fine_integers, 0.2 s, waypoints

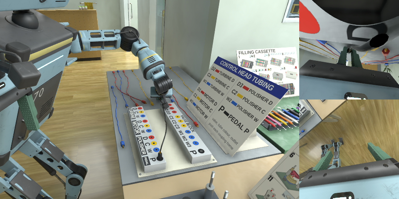R 299 -381 311, 0 0 -100, 0 -100 0, 110. L 530 375 19, -8 70 -71, -99 -11 0, 14. Base. Camera 545 -604 525, -7 88 -47, 100 8 1
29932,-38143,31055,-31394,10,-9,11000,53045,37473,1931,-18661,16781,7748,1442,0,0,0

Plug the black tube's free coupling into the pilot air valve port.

29913,-38148,31092,-31397,11,-19,11000,53710,36880,5361,-19182,17184,7197,0,-9,20,2
